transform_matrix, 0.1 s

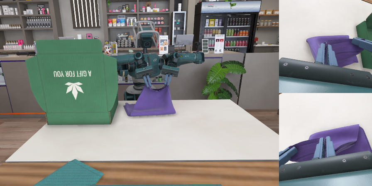R 556 -131 175, 62 12 -77, -7 -98 -20, 7. L 561 -11 176, 53 -44 -73, -48 -86 17, 7. Base. Camera 1609 -460 472, -92 24 -30, 25 97 -2
right matrix: 0.780 -0.068 0.623 0.556 -0.180 -0.977 0.119 -0.131 0.600 -0.205 -0.773 0.175; gripper: 0.007
left matrix: 0.700 -0.477 0.532 0.561 -0.257 -0.863 -0.436 -0.011 0.667 0.168 -0.726 0.176; gripper: 0.007
base: 0.000 0.000 0.000

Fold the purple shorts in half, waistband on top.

right matrix: 0.728 -0.051 0.684 0.555 -0.170 -0.979 0.108 -0.130 0.664 -0.195 -0.722 0.166
left matrix: 0.646 -0.488 0.587 0.560 -0.248 -0.861 -0.443 -0.011 0.722 0.141 -0.677 0.166
